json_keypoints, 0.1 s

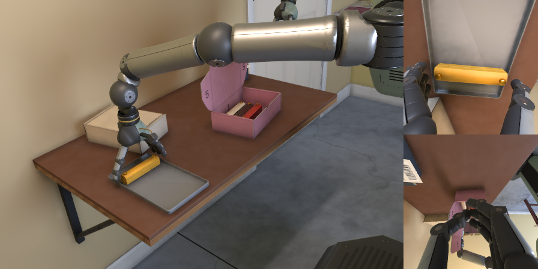R 597 -291 213, -6 57 -82, -99 -12 -1, 0, tips 0 -8 145, 23 2 146, 0 6 148, -23 2 146. L 667 454 36, -1 -1 -100, 5 100 -1, 126, tips 0 86 138, 23 -85 140, 0 -85 140, -23 -85 140. Base. Camera -146 1100 695, 57 -66 -49, -79 -61 -8
{"right": {"points": [604.7, -358.9, 311.5, 606.8, -289.5, 213.1, 587.0, -291.9, 213.0], "thumb": [0.0, -8.3, 144.8], "index": [23.0, 2.5, 146.3], "middle": [0.0, 6.2, 147.5], "ring": [-23.0, 2.3, 146.2]}, "left": {"points": [667.8, 454.5, 155.8, 670.5, 526.6, 35.3, 662.6, 380.7, 36.4], "thumb": [0.0, 86.2, 138.3], "index": [23.0, -84.8, 139.8], "middle": [0.0, -85.2, 139.9], "ring": [-23.0, -84.6, 139.9]}, "base": [0.0, 0.0, 0.000]}

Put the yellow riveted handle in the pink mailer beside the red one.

{"right": {"points": [604.5, -358.8, 311.7, 606.7, -289.4, 213.2, 586.8, -291.9, 213.1], "thumb": [0.0, -5.9, 143.9], "index": [23.0, 2.0, 145.9], "middle": [0.0, 2.2, 145.7], "ring": [-23.0, 1.7, 145.9]}, "left": {"points": [666.9, 454.0, 155.0, 669.7, 526.1, 34.4, 661.8, 380.2, 35.6], "thumb": [0.0, 86.5, 138.1], "index": [23.0, -84.9, 139.7], "middle": [0.0, -85.6, 139.7], "ring": [-23.0, -84.7, 139.8]}, "base": [0.0, 0.1, 0.000]}
